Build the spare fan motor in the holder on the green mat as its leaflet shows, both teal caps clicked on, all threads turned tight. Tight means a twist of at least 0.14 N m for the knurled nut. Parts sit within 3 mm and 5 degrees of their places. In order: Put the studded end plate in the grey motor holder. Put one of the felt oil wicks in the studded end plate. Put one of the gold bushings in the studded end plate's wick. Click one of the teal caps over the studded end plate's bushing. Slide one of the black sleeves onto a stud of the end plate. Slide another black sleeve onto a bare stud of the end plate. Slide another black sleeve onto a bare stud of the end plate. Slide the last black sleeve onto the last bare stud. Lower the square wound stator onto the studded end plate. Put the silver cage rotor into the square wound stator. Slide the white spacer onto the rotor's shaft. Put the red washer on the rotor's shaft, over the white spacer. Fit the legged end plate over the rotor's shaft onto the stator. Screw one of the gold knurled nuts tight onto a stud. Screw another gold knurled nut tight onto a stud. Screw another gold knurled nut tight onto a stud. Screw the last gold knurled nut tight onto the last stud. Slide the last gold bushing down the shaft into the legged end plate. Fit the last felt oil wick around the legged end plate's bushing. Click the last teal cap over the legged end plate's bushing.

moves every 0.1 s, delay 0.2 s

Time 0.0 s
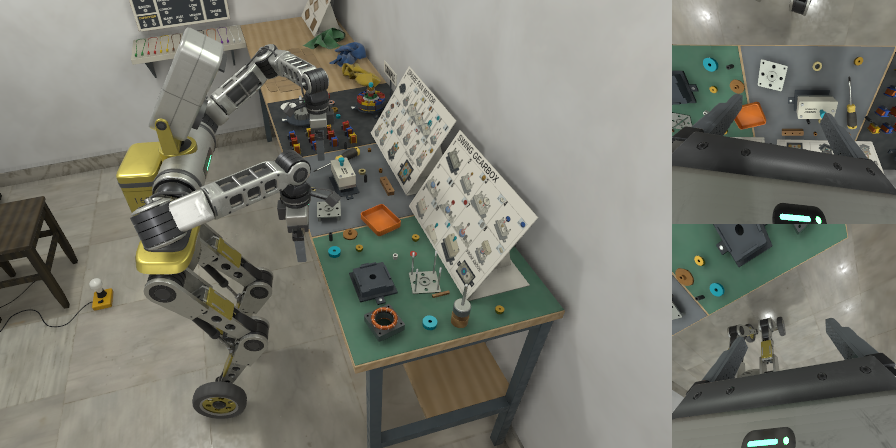C541 R469698462500600500504500400110e407645424 L477700566500600500496500600110e439655626

hold
R500497500 L500497500
R500490500e500491500 L500490500e500491500
R500482500e500482500 L500483500e500482500
R500480500e500479500 L500480500e500479500
R500483500e500481500 L500482500e500481500
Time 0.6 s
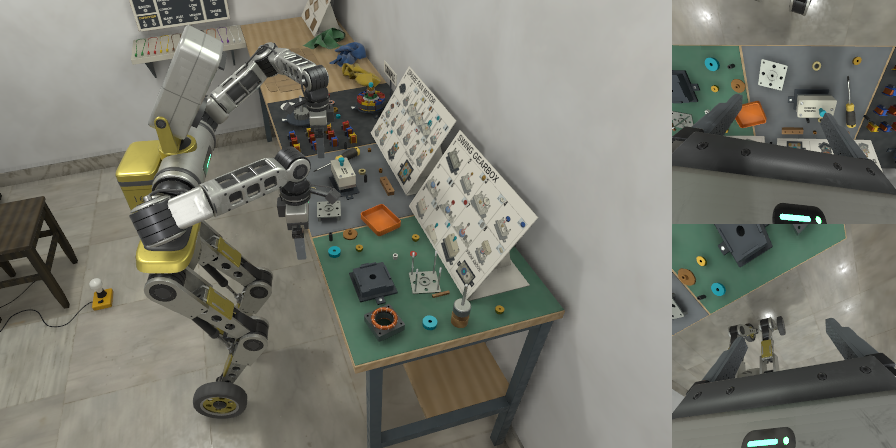C541 R469695462500600500504500400110e407644424 L477696565500600500496500600110e438654625

R500489500e500487499 L500488500e500487500
hold
hold
hold
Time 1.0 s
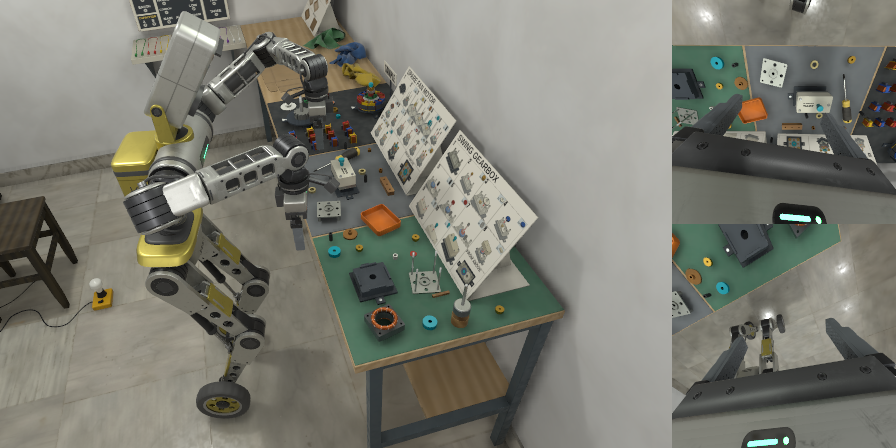C541 R469689462500600500504500400110e407636424 L477690566500600500496500600110e438646626

hold
hold
B503500494
B507500482
L501501499 B513500467
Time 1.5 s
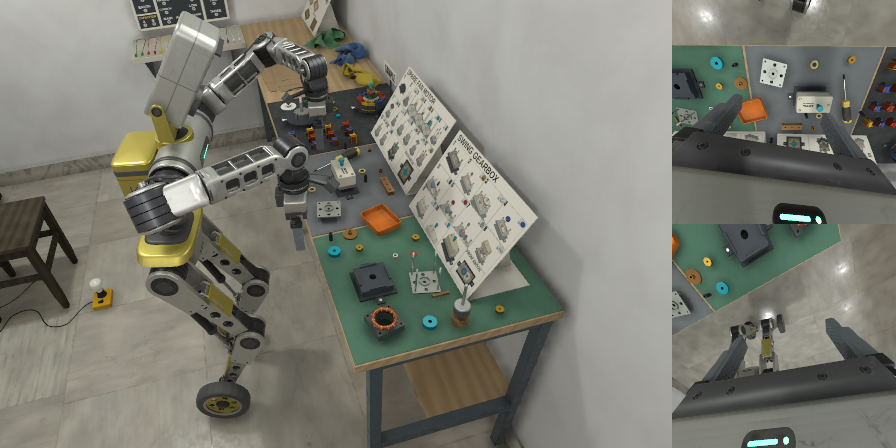C541 R469689462500600500504500400110e407636424 L477690565500600500497500600110e438646626

R500501499 B518499454
B522499444
R500500499 L500500499 B525498437
L500500499 B528498431
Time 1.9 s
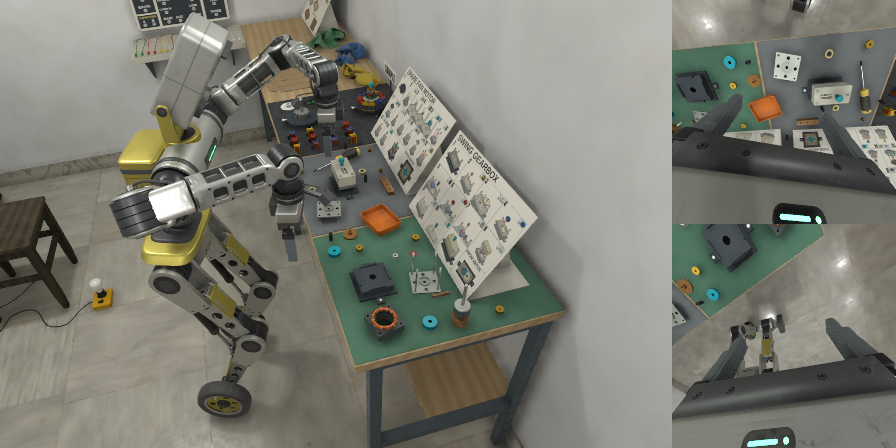C541 R466689451500600500492500400110e402636421 L486690553500600500508500600110e452646619

R500500499 B529498428
B528498428
B527498431
B525499437
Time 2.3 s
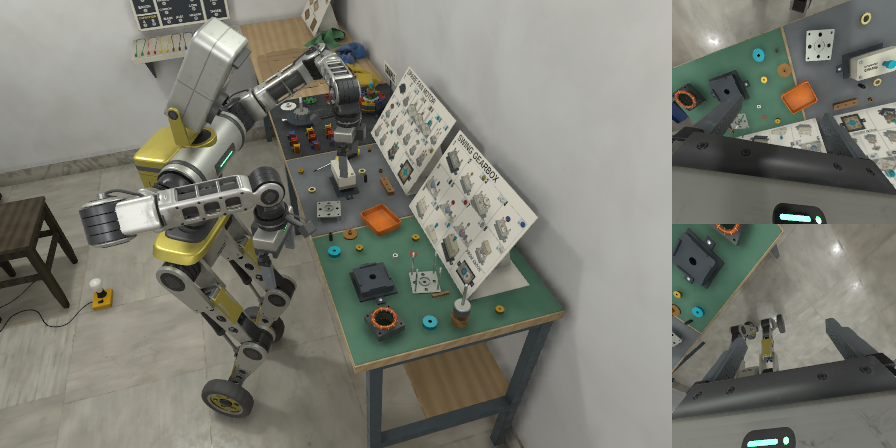C541 R458689431500600500471500404110e389636416 L500690527500600500529500596110e479646599

B521499445
B517499456
L499499501 B512500468
B507500482
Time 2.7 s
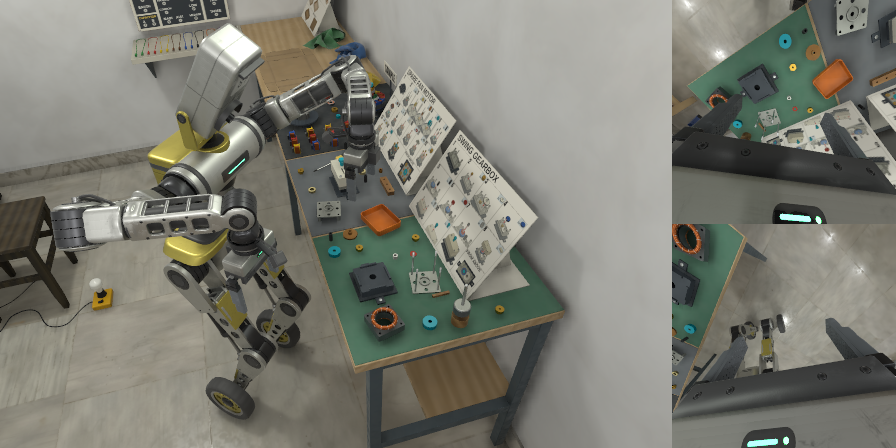C541 R448689416500600500454500411110e376636414 L507690502500600500546500589110e501646576

R501499502
L500499502
L500500501
hold
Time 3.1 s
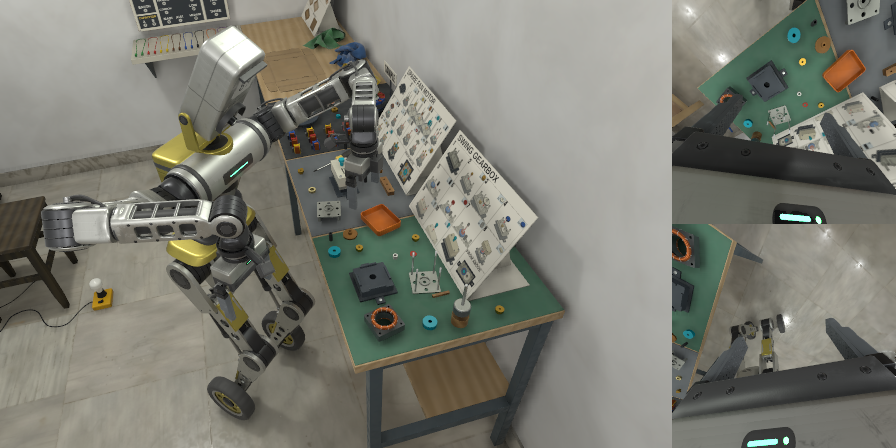C541 R445689413500600500450500413110e372636414 L507690496500600500550500586110e507646568

hold
hold
hold
L506505497500495500500
L513511494500488500500
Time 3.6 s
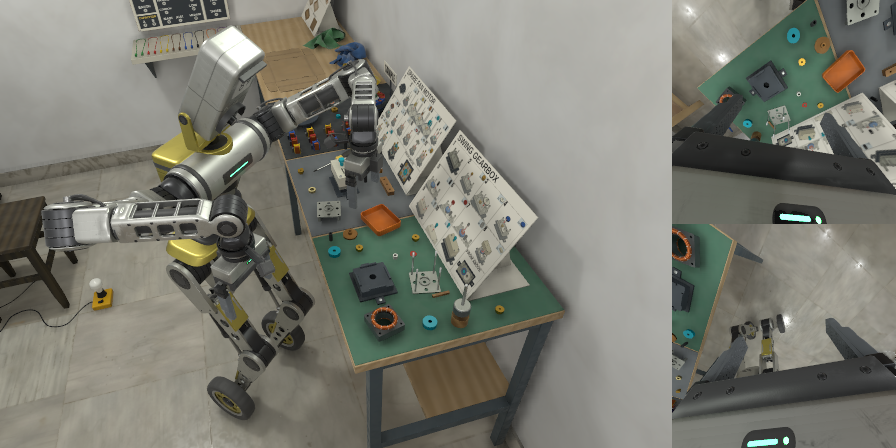C541 R445689413500600500450500413110e373636414 L507690497500600500550500586110e507646568

L520518491500481500500
L525523488500476500500
L529525487500473500500
L529526486500472500500
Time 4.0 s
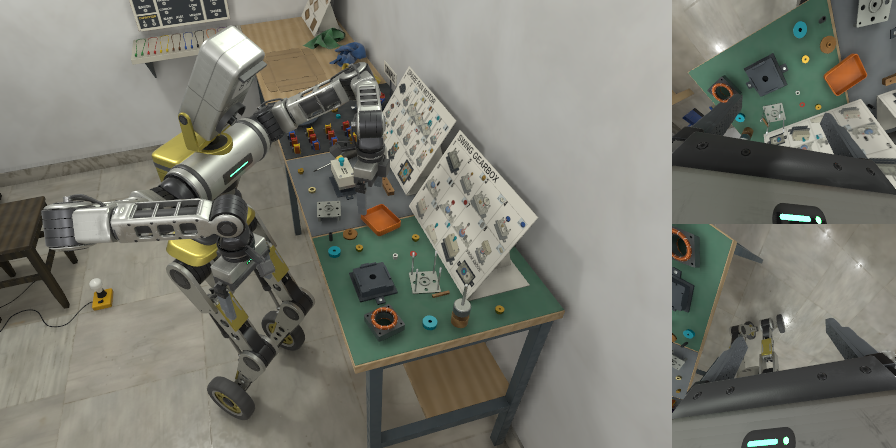C541 R445689413500600500450500413110e373636414 L513695494500600500535500594110e508648566

L529526486500471500500
L529526486500472499500
L530526486499472499500
L530526486499472499500e499514478
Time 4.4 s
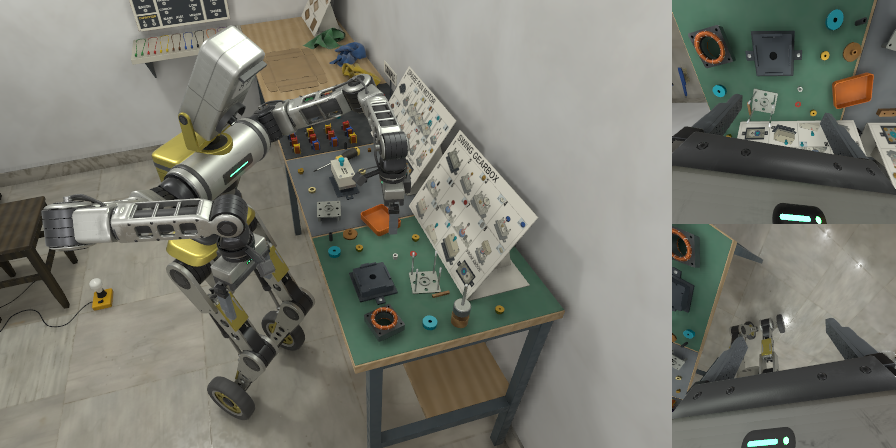C541 R445689413500600500450500413110e373636414 L526706489499600501492499600110e509653558

L530527486500472500500e496515474
L529526486500472500500
L526525487500475499500
L522523490500479499500
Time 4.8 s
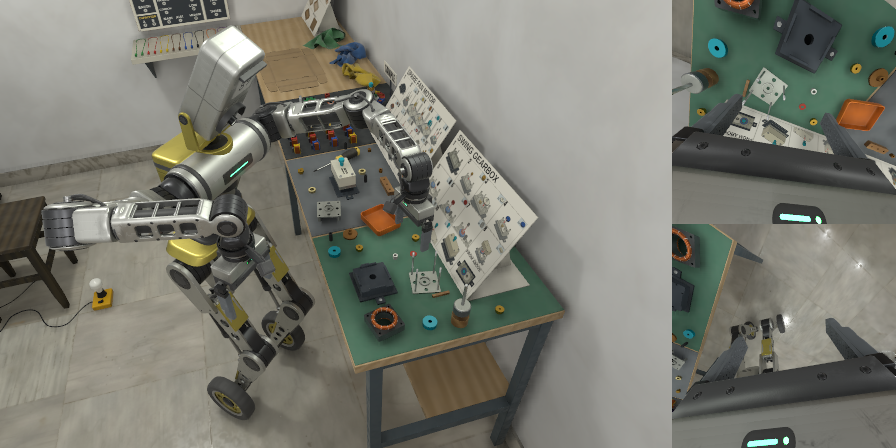C541 R445689413500600500450500413110e373636414 L539718483499600500451499587110e509660548

L513517494499488499500
L504511497499496499500
L501506499
L500502500
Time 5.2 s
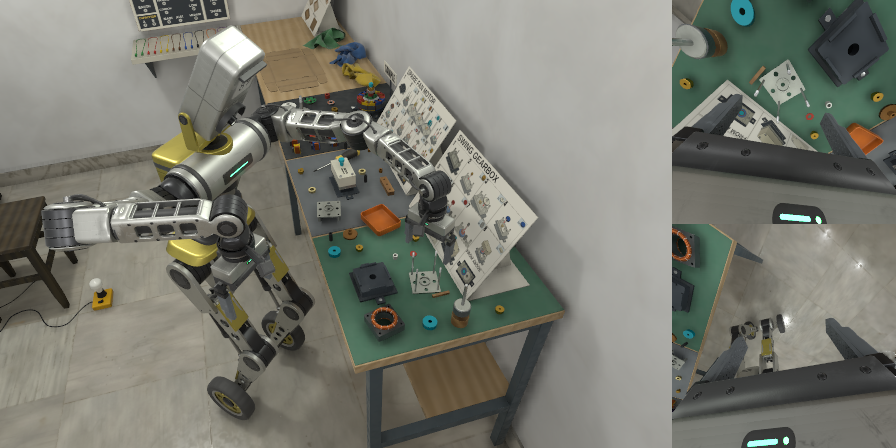C541 R445689413500600500450500413110e373636414 L548728479500600500427500568110e506669537

hold
hold
hold
L500509500
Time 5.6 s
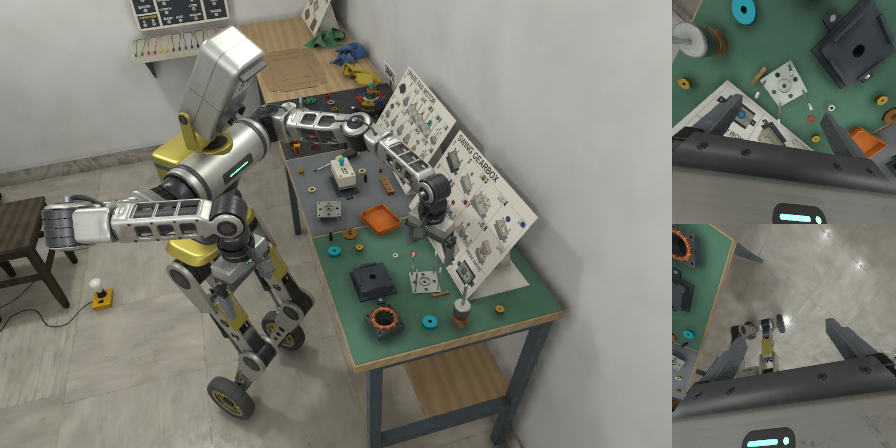C541 R445689413500600500450500413110e373636414 L548729479500600500427500568110e506669537

L500518501501501501500
L500522501
L499521500
L500521500
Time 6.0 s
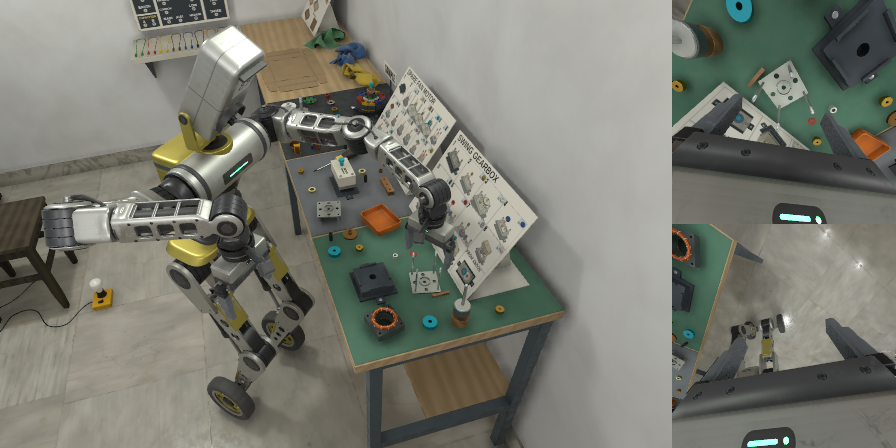C541 R445689413500600500450500413110e373636414 L548734479499600501427499568110e506671537

L500520500
L500516500
L500510500
L500505500
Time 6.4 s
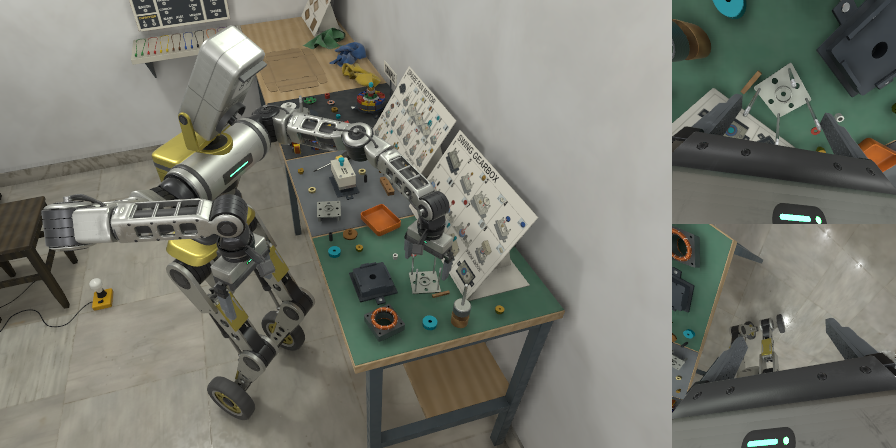C541 R445689413500600500450500413110e373636414 L548743479499600501427499569110e506677536

hold
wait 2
L500499500500500500460
L500499500500500500460
L500500500500500500460
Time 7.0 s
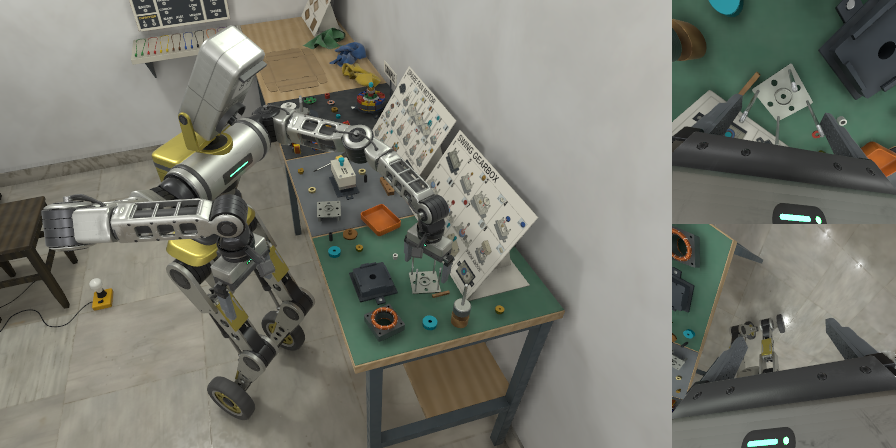C541 R445689413500600500450500413110e373636414 L548745479500600501427499569110e506678536

hold
hold
hold
L500500500500500500460
L500500500500500500490
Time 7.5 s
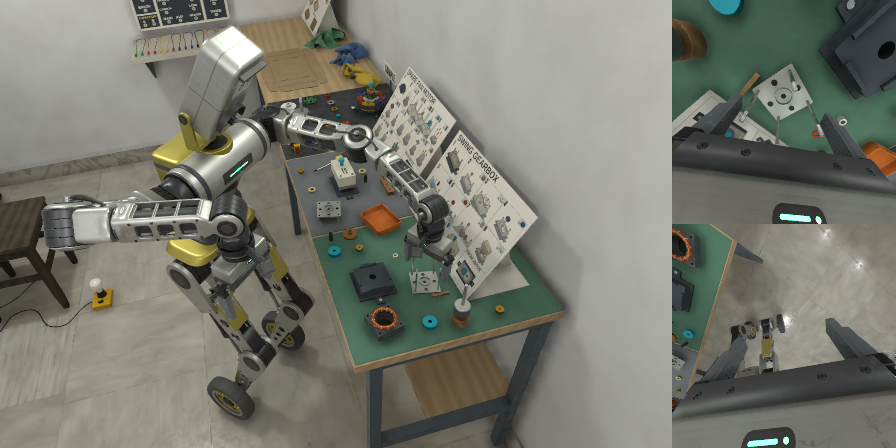C541 R445689413500600500450500413110e373636414 L548745479500600501427499569099e506678536

L500500500500500500490
L500500500500500500490
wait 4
L500489500
L497477500500499500500
L484468503500496500500
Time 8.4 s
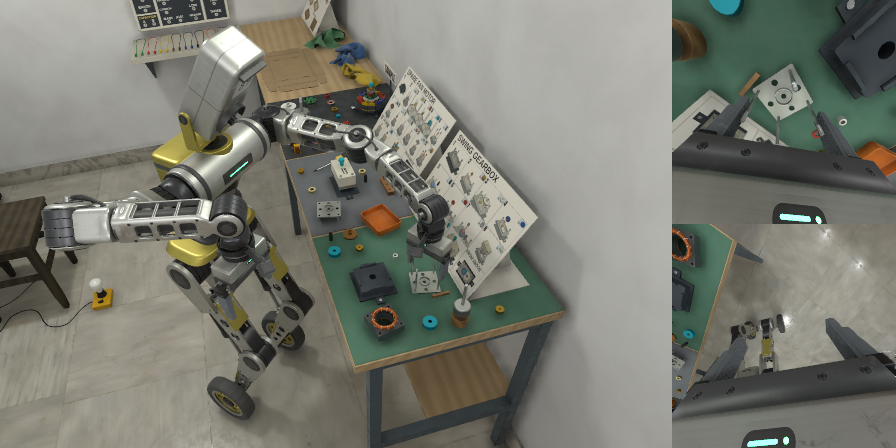C541 R445689413500600500450500413110e373636414 L548745479499600501427499569092e506678536

L468466507500494500500
L456473510500492500500
L447483511500489501500e504471529
L446490511500489501500
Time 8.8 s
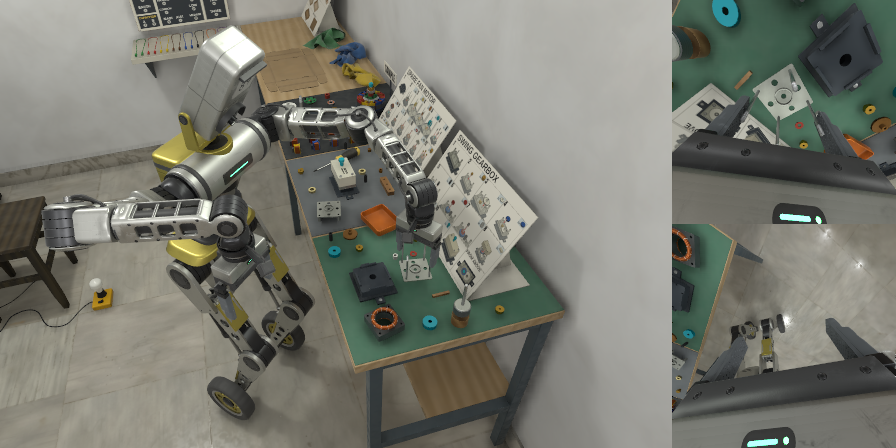C541 R445689413500600500450500413110e373636414 L539732480500600500423500563092e509668544

L451492510500490501500
L468499507500493501500
L486506503
L496507500
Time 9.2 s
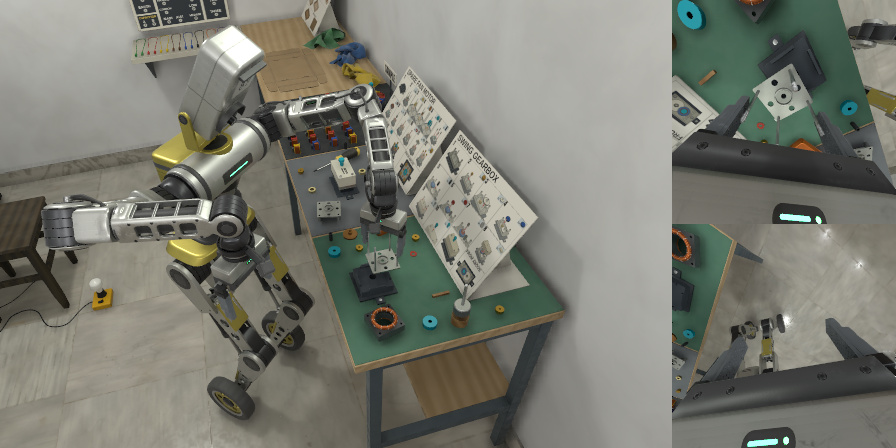C541 R445689413500600500450500413110e373636414 L517727484500600500414500551092e510658554

hold
L500500500
hold
hold
hold
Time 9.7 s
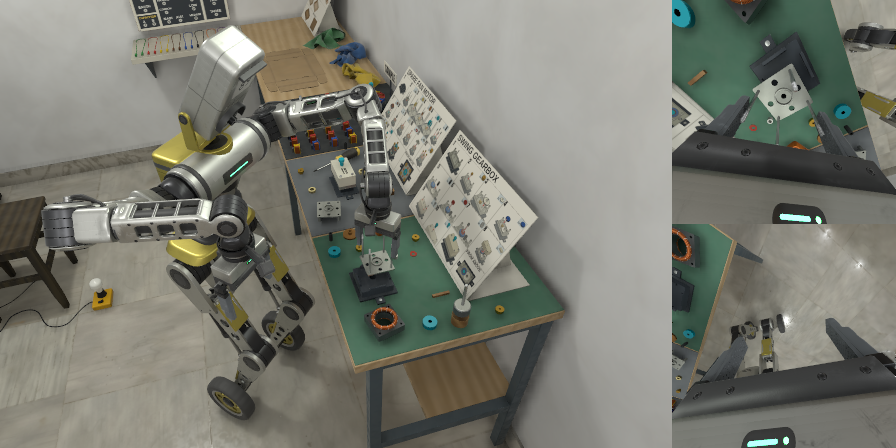C541 R445689413500600500450500413110e373636414 L515729485499600500413499550092e510658555

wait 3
L497503494
L493506489501500500500
L492508487
L493508489
L496508494
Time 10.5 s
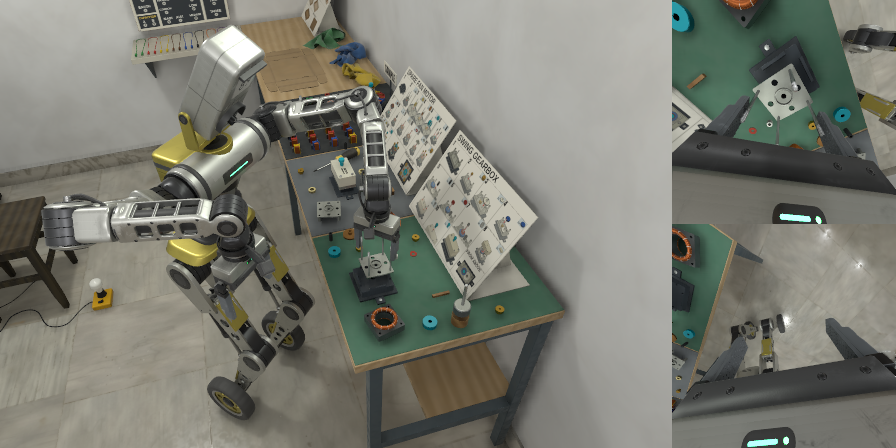C541 R445689413500600500450500413110e373636414 L514731482499600501413499550092e509659552

L499509498
L500508500
L500505500
L500504500
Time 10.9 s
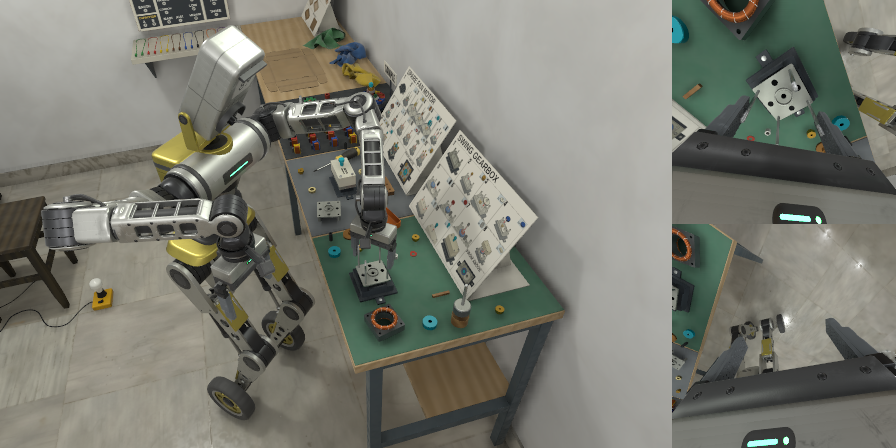C541 R445689413500600500450500413110e373636414 L512735479499600501413499550092e509661548

L500504500
hold
hold
hold
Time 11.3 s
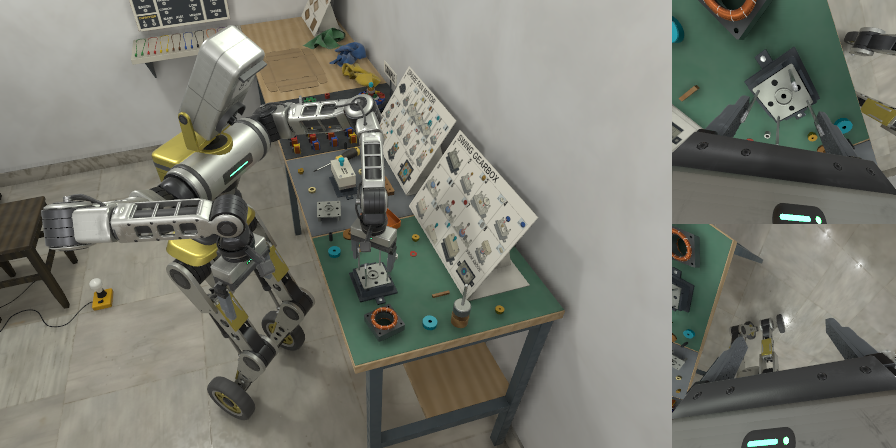C541 R445689413500600500450500413110e373636414 L512737479499600501413499550092e509662548

L500500500500500499511
hold
hold
hold
hold
